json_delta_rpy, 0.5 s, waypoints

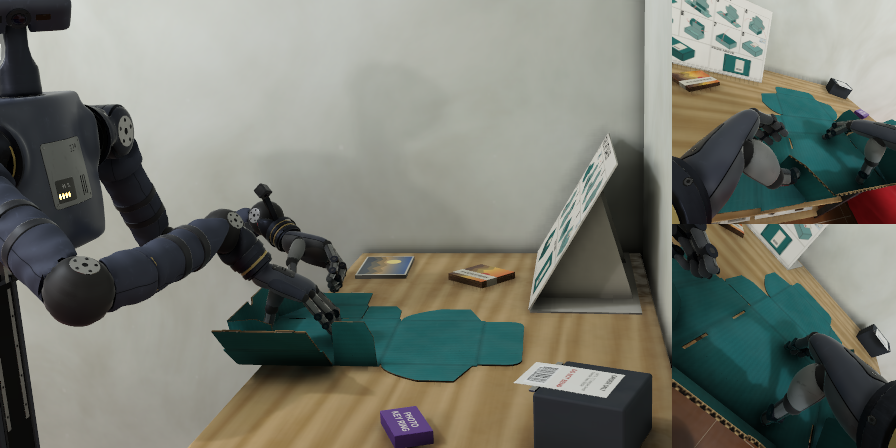R 528 -19 15, 4 1 -100, 98 21 4, 96, tips 14 -13 122, 21 105 125, 4 105 126, -13 107 122, -28 104 102. L 504 153 61, 17 -81 -56, -99 -15 -8, 52, tips 14 -12 125, 21 -80 125, 4 -79 126, -12 -80 122, -27 -82 109. Base. Camera 975 -1390 510, -26 94 -21, 97 25 -6

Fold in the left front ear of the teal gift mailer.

{"right": {"position": {"x": 0.2, "y": -2.3, "z": -20.0}, "rotation": {"roll": -0.5, "pitch": 3.1, "yaw": 0.0}, "thumb": {"thumb_x": 3.0, "thumb_y": 5.0, "thumb_z": 2.0}, "index": {"index_x": 0.0, "index_y": 1.7, "index_z": -0.2}, "middle": {"middle_x": 2.1, "middle_y": 7.0, "middle_z": 0.0}, "little": {"little_x": 0.3, "little_y": -0.6, "little_z": 0.0}}, "left": {"position": {"x": 5.3, "y": -60.6, "z": 10.0}, "rotation": {"roll": 0.5, "pitch": -3.9, "yaw": -6.8}, "grip": 0.51, "thumb": {"thumb_x": 2.0, "thumb_y": -4.0, "thumb_z": 0.0}, "index": {"index_x": 0.0, "index_y": 0.9, "index_z": 0.3}, "middle": {"middle_x": 0.0, "middle_y": 0.1, "middle_z": -0.2}, "ring": {"ring_x": 0.0, "ring_y": 0.2, "ring_z": 0.0}, "little": {"little_x": 0.1, "little_y": 0.1, "little_z": 0.2}}, "base": {"forward": 0.1, "left": -0.1, "turn_left": 0.0}}
